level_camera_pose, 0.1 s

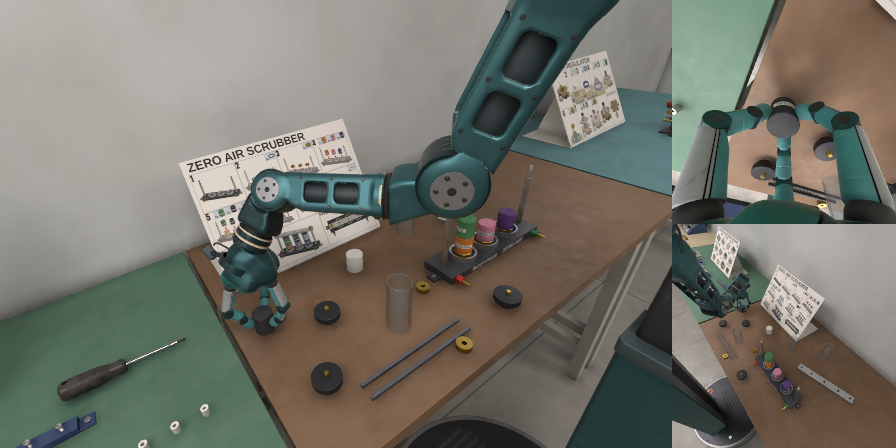R -172 484 469, 0 100 0, 84 0 54, 32, tips 0 -26 152, 21 12 152, -21 12 152. Base. Camera 1336, -4 53 84, 100 8 0
R457621367500600500584500554032t500500500i500500500m500500500 B500500500

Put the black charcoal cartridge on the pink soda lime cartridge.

R461617374500600500587500549017t500510497i487492494m514492494
